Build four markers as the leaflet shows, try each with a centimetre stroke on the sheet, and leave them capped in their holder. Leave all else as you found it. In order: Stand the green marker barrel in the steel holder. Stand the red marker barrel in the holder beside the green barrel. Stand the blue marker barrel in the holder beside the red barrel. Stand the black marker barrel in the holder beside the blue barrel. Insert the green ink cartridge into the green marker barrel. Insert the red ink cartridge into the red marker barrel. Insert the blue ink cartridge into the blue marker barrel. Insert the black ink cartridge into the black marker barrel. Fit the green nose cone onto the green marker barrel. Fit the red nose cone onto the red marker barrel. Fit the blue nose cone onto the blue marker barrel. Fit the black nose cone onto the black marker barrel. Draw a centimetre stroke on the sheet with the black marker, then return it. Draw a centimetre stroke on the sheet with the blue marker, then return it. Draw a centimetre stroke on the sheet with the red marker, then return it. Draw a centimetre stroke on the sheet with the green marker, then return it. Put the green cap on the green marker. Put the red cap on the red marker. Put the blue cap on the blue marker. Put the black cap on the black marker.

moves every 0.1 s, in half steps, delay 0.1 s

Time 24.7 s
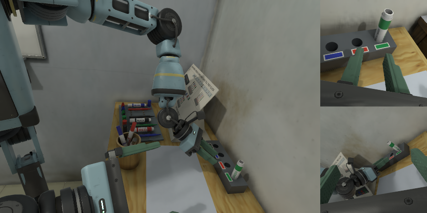C530 R510564299586510551533565432110e387550261 L554606356574558466460498408031e506506410

L395506587510510557500
L395504587511496561500e477412527
L396502588512486564500
L403500582512478564500
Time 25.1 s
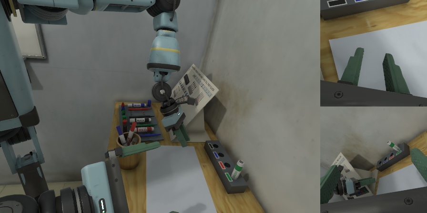C530 R510564299586510551533565432110e387550261 L535607373548583470462489408031e503491415

L412498577513474560500
L419496567513472556500
L426496560513472551500
L430494557511472550500
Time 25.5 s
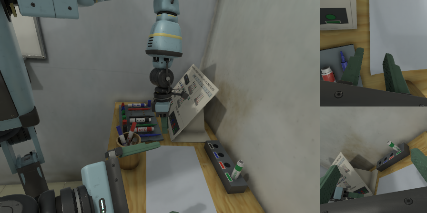C530 R510564299586510551533565432110e387550261 L516606388513598485486486402031e502477413

L429494559511470550500
L429496559513470549500
L427510558512472549500
L440524548510476542500
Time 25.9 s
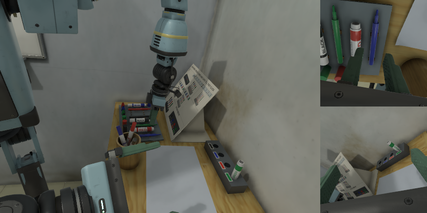C530 R510564299586510551533565432110e387550261 L501605401480598493512495401031e508473400

L465536531507486525500
L486534513
L497520503
L500506500500500500500
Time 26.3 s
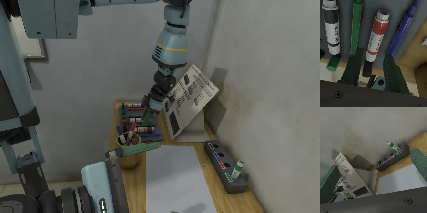C530 R511564299586510551533565432110e387550261 L494611406466594494521501402031e512483398

hold
hold
L500516500
L500534500
L500538500
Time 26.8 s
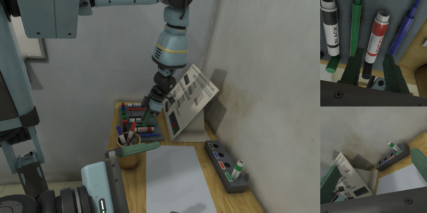C530 R510564299586510551533565432110e387550261 L494614406466594494521501402031e512487399

L500534500
L500526500
L500518500
L501512498
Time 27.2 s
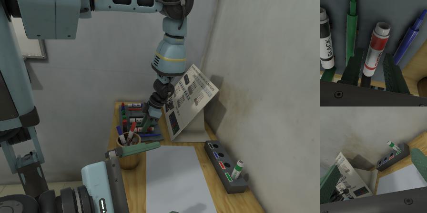C530 R510564299586510551533565432110e387550261 L494621406466594494521501402031e512493401

L500508500500500500469
L500504500
hold
hold
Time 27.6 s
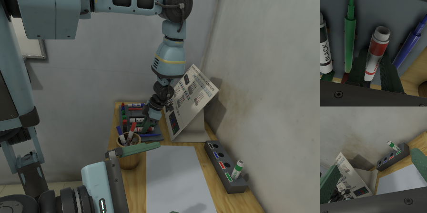C530 R510564299586510551533565432110e387550261 L494622406466594494521501402020e512494401

L500496500
L500472500
L501444498501500498500
L511426494501502494500
